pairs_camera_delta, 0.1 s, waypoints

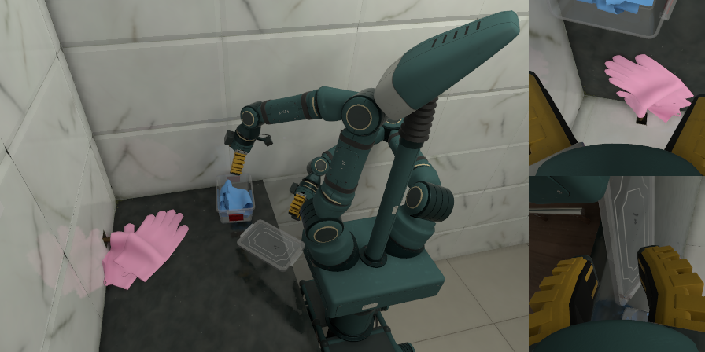R 111 138 1303, -44 87 -22, -26 -36 -90, 35. L -101 -53 1197, -38 65 66, 9 73 -67, 87. Camera 1003, 1 -76 -65

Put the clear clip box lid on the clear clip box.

R: position x=+0 y=+20 z=+5 rotation rx=-10.8 ry=-7.9 rz=-0.2 grip=-1 | L: position x=+0 y=+0 z=+0
